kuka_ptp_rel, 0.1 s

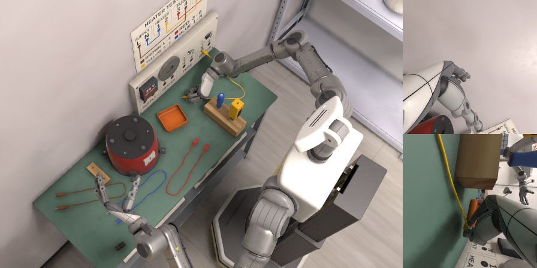R joints 50 54 -86 79 -7 34 -3, 652 -146 25, 65 49 -58, -57 82 5, 0, tips 17 39 134, 17 61 135, 7 47 74, -11 44 65. L joints -16 59 21 135 40 -18 125, 527 416 447, 57 -81 15, -82 -57 3, 104, tips 9 10 133, 25 -112 135, 7 -113 135, -11 -113 131. Torso joints 773. Base. Camera 135 641 1755, 19 -36 -92, -81 -58 6

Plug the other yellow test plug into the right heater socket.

R: PTP_REL {A1 -0.25, A2 0.24, A3 1.25, A4 1.25, A5 0.76, A6 -3.45, A7 1.36}
R: SET_middle({middle_x 0.0, middle_y 0.1, middle_z -1.6})
R: SET_ring({ring_x 0.0, ring_y 0.5, ring_z -1.0})
